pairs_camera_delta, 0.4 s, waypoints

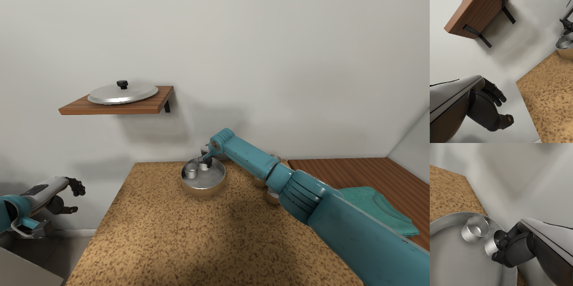R -34 97 691, -1 81 59, -45 -53 72, 1, tips 15 36 125, 20 50 125, 4 54 125. L -406 168 441, -5 60 79, 17 79 -59, 31, tips 15 -24 124, 21 -70 126, 4 -70 125. Base. Head -3 35. Camera 1325, 0 -82 -58

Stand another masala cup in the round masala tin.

R: position x=-5 y=+14 z=+13 rotation rx=+0.2 ry=+0.4 rz=+0.4 grip=-1 thumb thumb_x=+2 thumb_y=+10 thumb_z=-3 index index_x=+0 index_y=-1 index_z=-1 middle middle_x=+0 middle_y=-2 middle_z=-1 | L: position x=+0 y=+0 z=+0 rotation rx=+0.3 ry=+0.0 rz=+0.0 grip=-1 index index_x=+0 index_y=+1 index_z=+0 middle middle_x=+0 middle_y=+1 middle_z=+0 | base forward=+0 left=+0 turn_left=+0.0 | head pan=+1.0 tilt=-0.8
